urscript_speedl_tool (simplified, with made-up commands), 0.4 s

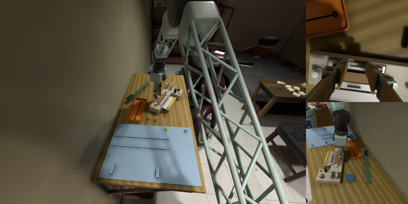R 42 673 825, 0 100 0, 49 0 87, 46. Camera 760, 0 68 74, 100 0 0

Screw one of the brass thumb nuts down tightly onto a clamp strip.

speedl(in_tool([-0.021, -0.047, -0.072, 0.00, 0.00, -0.24]), a=5)
rq_move(211)
